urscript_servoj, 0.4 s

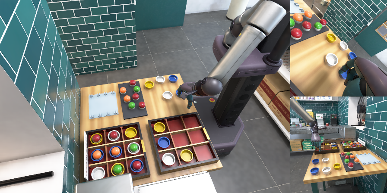R joints -71 46 -26 101 -15 57 132, 389 244 82, 0 0 -100, 30 -96 -1, 47, tips 15 4 125, 15 89 126, 6 44 74, -10 41 66, -22 39 59. Torso joints 680. Base. Camera 659 815 831, -8 -64 -77, -99 13 0
servoj([-1.2338, 0.8006, -0.4555, 1.7624, -0.2549, 1.0009, 2.2956])
rq_move(130)
set_thumb([0.015, 0.004, 0.125])
set_index([0.015, 0.089, 0.126])
set_middle([0.006, 0.044, 0.074])
set_ring([-0.010, 0.041, 0.066])
set_little([-0.022, 0.039, 0.059])
set_torso([0.680])
set_base([0.000, 0.000, 0.0000])

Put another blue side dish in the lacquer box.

servoj([-1.1605, 0.7617, -0.5126, 1.9726, -0.2220, 0.8823, 2.3577])
set_thumb([0.015, 0.005, 0.125])
set_little([-0.021, 0.039, 0.059])
